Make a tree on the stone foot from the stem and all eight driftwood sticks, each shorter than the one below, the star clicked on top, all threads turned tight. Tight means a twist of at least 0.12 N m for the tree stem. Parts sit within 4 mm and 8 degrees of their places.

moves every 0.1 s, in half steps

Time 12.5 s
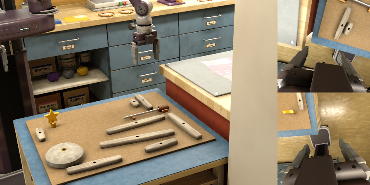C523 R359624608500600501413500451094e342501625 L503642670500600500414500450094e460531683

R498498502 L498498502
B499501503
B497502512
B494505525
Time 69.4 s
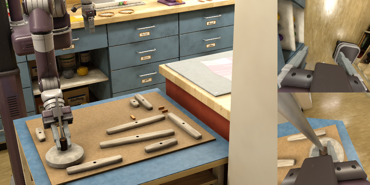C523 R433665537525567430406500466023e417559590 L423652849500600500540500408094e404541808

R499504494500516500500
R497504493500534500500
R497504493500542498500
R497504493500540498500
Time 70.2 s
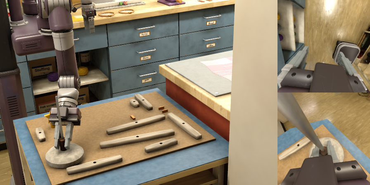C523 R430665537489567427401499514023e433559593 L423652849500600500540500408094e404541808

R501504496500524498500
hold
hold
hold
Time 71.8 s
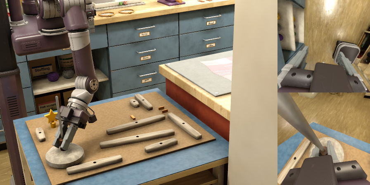C523 R428665538460567437415499553023e443561593 L423652849500600500540500408094e404541808

R501502496498516498500
hold
hold
R500500498500500500500
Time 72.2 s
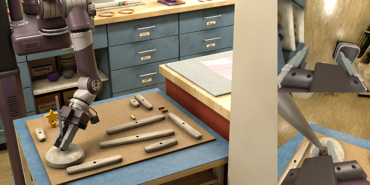C523 R428665538457567440419500558023e444561593 L423652849500600500540500408094e404541808

hold
hold
hold
R500500500
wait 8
R500500500500500500519
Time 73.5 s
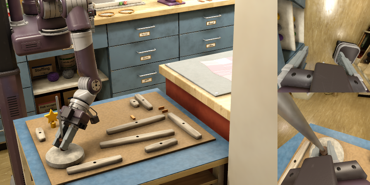C523 R428665538457567440419500558023e444561593 L423652848500600500540500408094e404541808

hold
R498498500
R498498500
hold
hold
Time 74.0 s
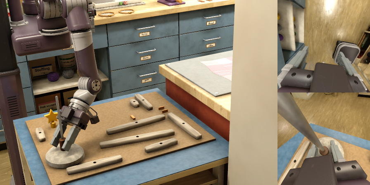C523 R428665538457567440419499558042e444561593 L423652848500600500540500408094e404541808

R513486508507484497500
R524472516513464494500
R523454523517452492500
R512442528519450495500
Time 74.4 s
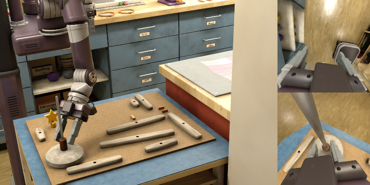C523 R432660541472573438408499540042e441552595 L423652848500600500540500408094e404541807

R502428529521448497500
R494420527521448497500
R492412529517448496500
R497416532515452492500
